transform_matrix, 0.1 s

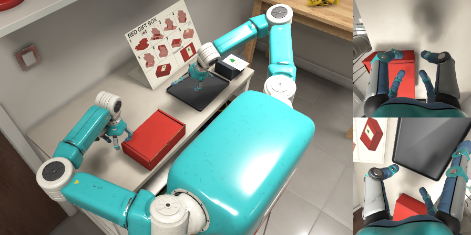R 428 -309 1023, 39 -7 -92, -80 46 -38, 63, tips 0 -43 123, 95 0 110, 0 33 123, -96 0 109. L 460 111 997, 4 0 -100, 69 72 3, 51, tips 0 33 123, 32 0 123, 0 -32 123, -32 0 123. Base. Camera -148 447 1901, 43 -48 -76, -76 -65 -2
right matrix: -0.448 -0.804 0.391 0.428 -0.885 0.460 -0.069 -0.309 -0.125 -0.377 -0.918 1.023; gripper: 0.063; thumb: 0.000 -0.043 0.123; index: 0.095 0.000 0.110; middle: 0.000 0.033 0.123; ring: -0.096 0.000 0.109
left matrix: -0.723 0.690 0.037 0.460 0.691 0.723 0.000 0.111 -0.027 0.026 -0.999 0.997; gripper: 0.051; thumb: 0.000 0.033 0.123; index: 0.032 0.000 0.123; middle: 0.000 -0.032 0.123; ring: -0.032 0.000 0.123
base: 0.000 0.000 0.000

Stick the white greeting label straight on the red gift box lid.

right matrix: -0.385 -0.804 0.453 0.426 -0.915 0.396 -0.074 -0.360 -0.120 -0.443 -0.888 1.024; gripper: 0.048; thumb: 0.000 -0.032 0.123; index: 0.096 0.000 0.109; middle: 0.000 0.028 0.123; ring: -0.095 0.000 0.109
left matrix: -0.722 0.691 0.036 0.460 0.692 0.722 0.000 0.110 -0.026 0.024 -0.999 0.997; gripper: 0.052; index: 0.033 0.000 0.123
